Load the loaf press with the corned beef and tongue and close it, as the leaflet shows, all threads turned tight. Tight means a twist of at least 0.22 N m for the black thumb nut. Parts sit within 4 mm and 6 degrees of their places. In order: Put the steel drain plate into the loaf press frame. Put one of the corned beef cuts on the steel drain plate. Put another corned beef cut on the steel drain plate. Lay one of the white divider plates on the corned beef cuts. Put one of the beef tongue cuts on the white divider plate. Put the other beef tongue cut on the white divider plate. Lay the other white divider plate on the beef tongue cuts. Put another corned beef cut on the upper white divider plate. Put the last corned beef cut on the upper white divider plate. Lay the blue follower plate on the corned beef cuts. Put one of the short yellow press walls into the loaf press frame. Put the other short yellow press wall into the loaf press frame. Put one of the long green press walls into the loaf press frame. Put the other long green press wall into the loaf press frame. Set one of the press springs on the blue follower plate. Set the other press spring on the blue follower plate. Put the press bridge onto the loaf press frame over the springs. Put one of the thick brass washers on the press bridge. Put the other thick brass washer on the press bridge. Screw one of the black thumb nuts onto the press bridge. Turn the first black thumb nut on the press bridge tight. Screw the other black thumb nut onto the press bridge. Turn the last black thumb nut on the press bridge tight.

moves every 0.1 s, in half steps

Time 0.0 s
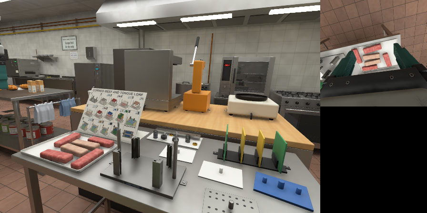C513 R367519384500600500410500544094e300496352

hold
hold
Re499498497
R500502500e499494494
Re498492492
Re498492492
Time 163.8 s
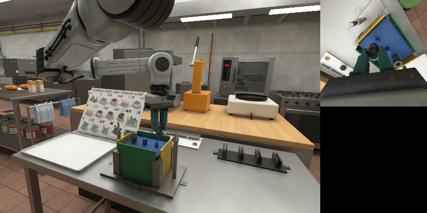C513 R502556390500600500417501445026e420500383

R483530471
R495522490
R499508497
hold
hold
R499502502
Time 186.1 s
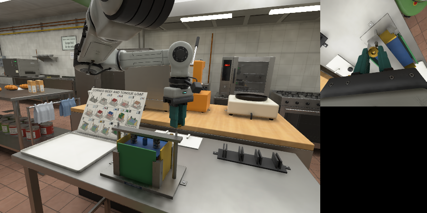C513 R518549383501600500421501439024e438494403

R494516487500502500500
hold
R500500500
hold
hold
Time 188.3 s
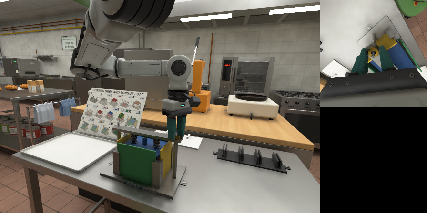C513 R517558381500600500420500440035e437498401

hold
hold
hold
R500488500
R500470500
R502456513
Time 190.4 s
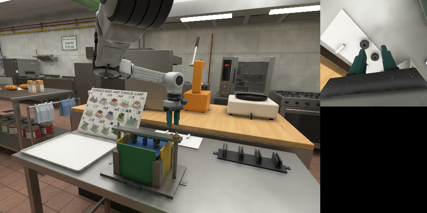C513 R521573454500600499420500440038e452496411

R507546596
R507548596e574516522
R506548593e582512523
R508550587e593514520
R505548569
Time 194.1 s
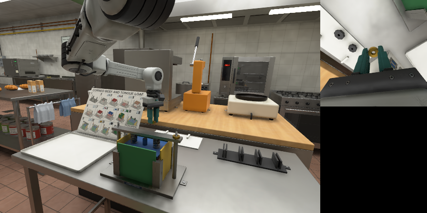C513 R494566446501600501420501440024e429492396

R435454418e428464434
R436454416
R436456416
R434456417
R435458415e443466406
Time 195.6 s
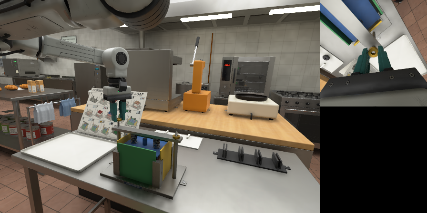C513 R462552405500600500420500440024e400480352

R499508502
R500514500
R501522498
R500526500
R500524500
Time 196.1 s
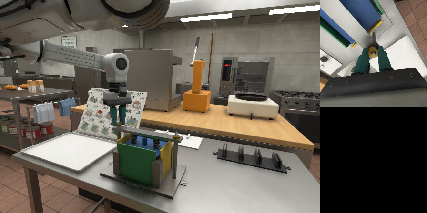C513 R462557405500600500420500440024e401482352

R500516500
R500508500
hold
hold
R501500498500500500514
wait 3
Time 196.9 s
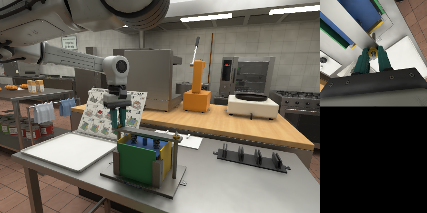C513 R462558405500600500420500440025e401484352

R500500500
hold
R500492500
R500480500
R500468500
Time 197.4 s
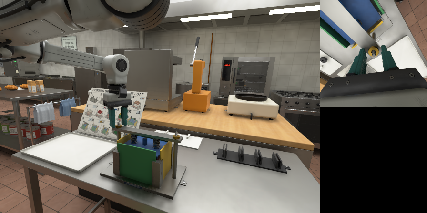C513 R462557405500600500420500440038e401483352

R500456500e496470502
R500456500e496468502
R500466500
R500480500
R501490498
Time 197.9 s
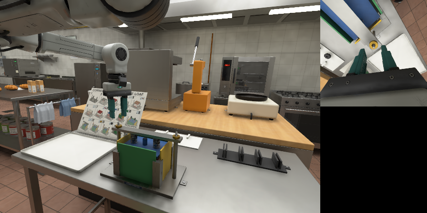C513 R462547405500600500420500440038e400477352

hold
hold
hold
B501497495
B502489481
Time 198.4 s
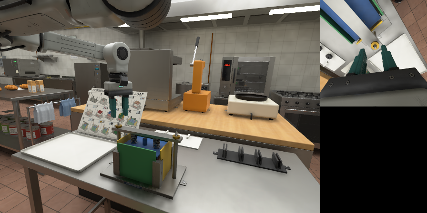C513 R465547405501600500419500441038e401477352

B503479464
B505472451
B505469446
B504471449
B504477460
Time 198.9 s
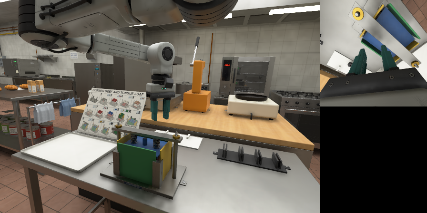C513 R507547396500600500410500457038e432477356

B503487476
hold
hold
hold
hold
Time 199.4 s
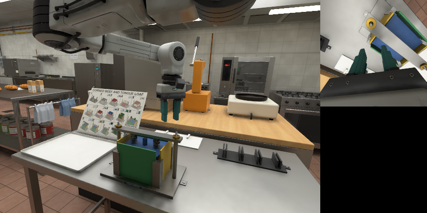C513 R513547395500600500409500459038e440477357

hold
hold
hold
R505510519500494500508
R508522540500486500500
R514536565500478500500
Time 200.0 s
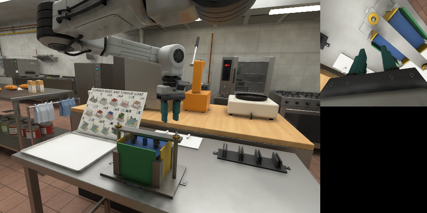C513 R513549399500600500411500455040e442479359

R517544583500474500500
R520550594500470500500e543532559
R518550596502468501500
R518550596502468501500
R520552597500470500500
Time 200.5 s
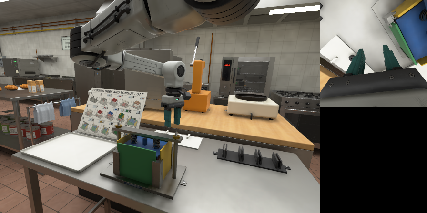C513 R518562423500600499426500432046e453488374

R520552597500470500500
R520554594503468499500e563532550
R520556594503468499500e567528548
R520556594502470501500
R518560589502470501500
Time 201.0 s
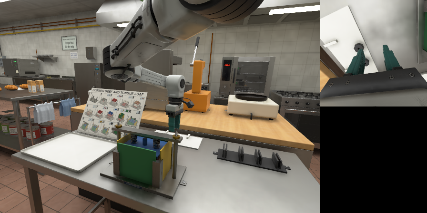C513 R523577448500600499448499415046e471497388

R516560578503470499500
R510552556503478499500
R508540533502486501500
R503522514502492501500
hold
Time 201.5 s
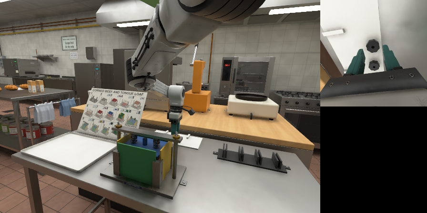C513 R526589460500600499464499407046e486504394

hold
hold
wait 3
R502498501
hold
hold
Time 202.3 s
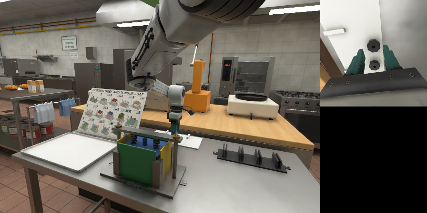C513 R526589461500600500464500407046e486504394

R501500498
hold
R501506498
R501518498
R504526498
R504528498
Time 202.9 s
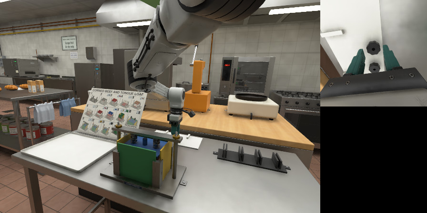C513 R527592460500600499464500407046e487506393

R501526498
R500524500
R500518500500500500460e508502502
R500510500500500500460
R500502500502500501460
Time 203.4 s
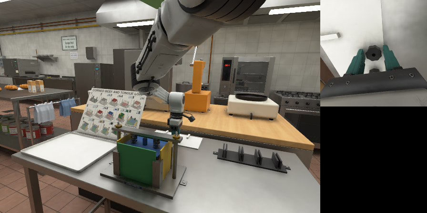C513 R527598460500600500464500407046e490508394

hold
R500500500500500500500
R497498501500498500461
hold
R501500498500500500500
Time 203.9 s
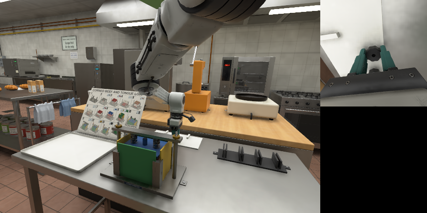C513 R527598460500600500465500406035e490508393

hold
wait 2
R498478499
R495454497
R477436481
R456432461
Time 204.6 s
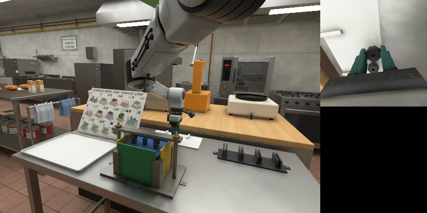C513 R525590459500600500465500406035e483504392

R439432446e407464457
R432434439e407462450
R427438436e411466443
R425442435e417470437
R423442434e423468431
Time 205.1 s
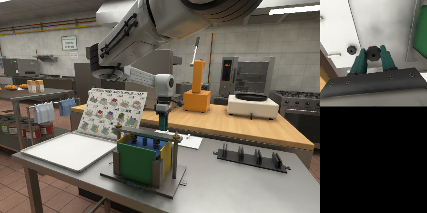C513 R507573443500600501465501407035e459495378

R424444432e427466427
R424446432e434468424
R424448432e439464423
R422448433
R421448430
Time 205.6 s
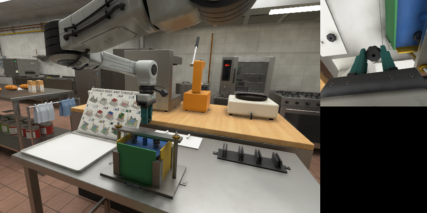C513 R487559426500600501465500406035e442486357

R421450430
R423454431e463464411
R422460433e468462410
R427470436
R448494454
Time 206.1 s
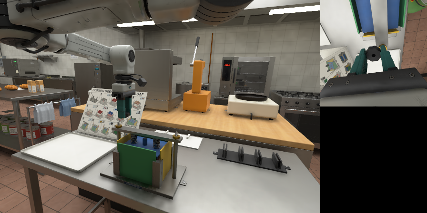C513 R466548408500600500464500407035e432478333

R472516476
R491518492
R497506498
hold
hold
R500502500
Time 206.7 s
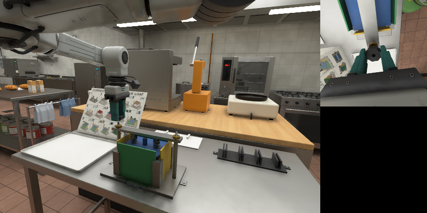C513 R463550405500600500465500407035e432480329

R500504500
R500510500
R500514500
R500516500
R500516500500504500500
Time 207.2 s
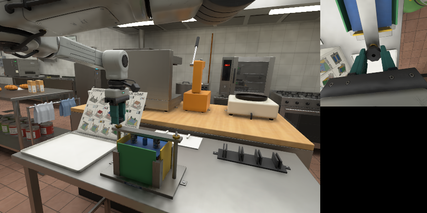C513 R463554405500600500464500407035e432481329

R500510500500528500500
R500502500500556500500e498486503
R500502500500584500500
R500504500500604500500
R500504500500612500500e498484503
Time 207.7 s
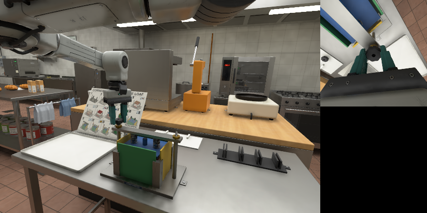C513 R463554405500600500414500449035e432479330

R500504500500614500500
R500504500500616500500
R500504500500616500500e500488504
R500504500500616500500
R500504500500616500500e500488504
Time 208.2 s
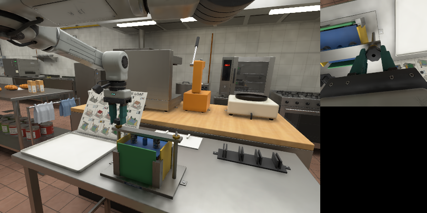C513 R462554405500600500412500548035e432475331

R500504500500616500500
R502502501501614498500e499488502
R502502501501614498500
R503502499500616500500e500486504
R501502498500616500500
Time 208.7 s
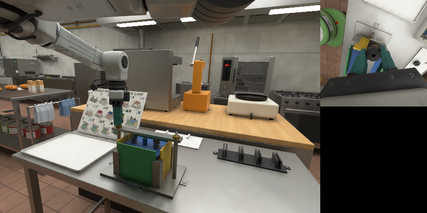C513 R462554405500600500498500600035e432472332

R501504498500616500500
R501504498500614500500e501494506
R501504498500614500500
R501504498500616500500
R501504498500612500500e501494506
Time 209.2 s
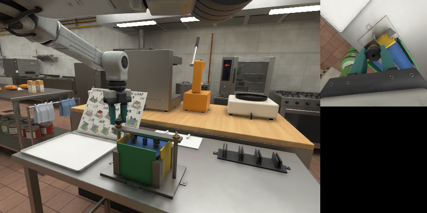C513 R462554405500600500585500552035e432470332

R501502498500596500500
R501502498500574500500
R501502498500542500500
R501502498500516500500
hold
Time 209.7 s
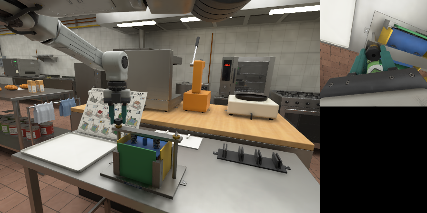C513 R462554405500600500599500510035e432469333

hold
R501502498500500500510
R501502498500500500506
hold
hold
R500500500500496500500
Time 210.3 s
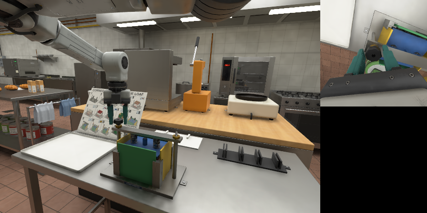C513 R463555405500600500599500511041e432469333

R500500500500474500500
R500500500500444500500
R500500500500416500500
R500498500500398500500e499502497
R500498500500388500500
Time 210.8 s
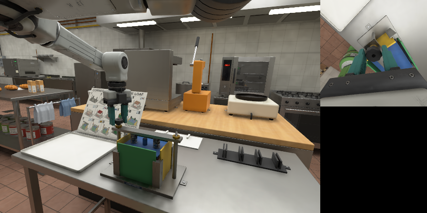C513 R462555405500600500572500570041e432471332

R500500500500386500500
R500500500500386500500e501512498
R500500500500386500500
R500500500500386500500e501510498
R501500498498386499500
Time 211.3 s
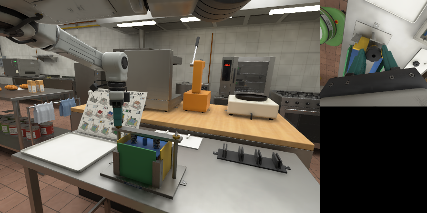C513 R462555405500600500475500597041e432474331

R500498500498386499500e501512498
R500500500500386500500
R500500500499388502500e501512498
R500500500500388500500
R500498500500386500500e501510498
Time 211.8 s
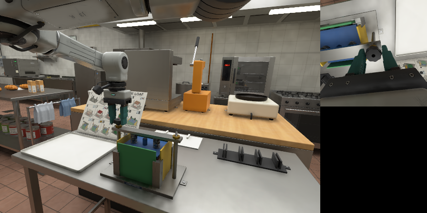C513 R462555405500600501404500528041e432478330

R500500500500386500500
R500500500500386500500
R500500500500386500500e502516497
R498498499500386500500
R498500499498386499500
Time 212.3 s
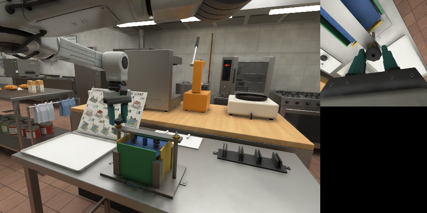C513 R462555405500600500428500431041e433482329

R501500498498386499500e503522495
R500500500500386500500
R500500500500386500500e505522496
R500500500500386500500
R500498500499388502500e506522499
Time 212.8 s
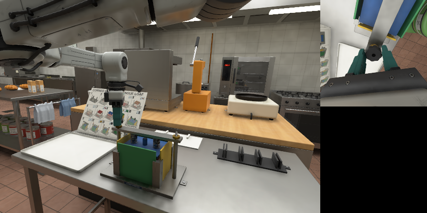C513 R462555405500600500524500403041e434488328

R501500498499390502500
R503500499500406500500e505520496
R500500500500426500500
R500498500500458500500
R500500500
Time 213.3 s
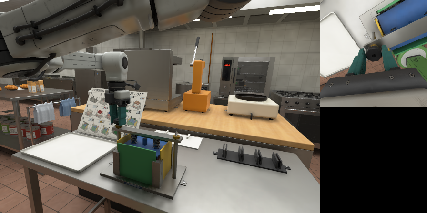C513 R462555405500600499578499437041e435493327

hold
R500500500500500500460
hold
hold
hold
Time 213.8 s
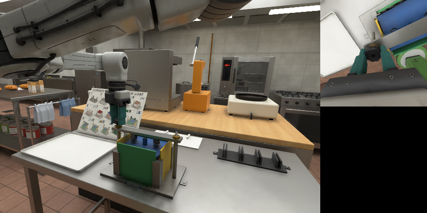C513 R462555405500600499578499437035e435494327

hold
hold
R499498502502506501500
R499498502502528501500
R499498502500556500500e494482501
R499498502500586500500
